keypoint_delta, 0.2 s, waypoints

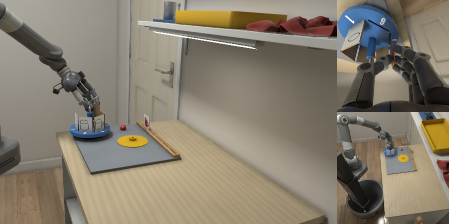R -339 406 1373, 58 81 8, 0 -10 100, 0, tips 0 -11 176, 30 9 179, 0 11 178, -30 11 177. Base. Camera 541, 2 29 96, 100 -5 0

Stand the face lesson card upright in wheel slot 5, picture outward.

R502503495494503503494502503t500506498i500497498m500495498r500497499 B500500500
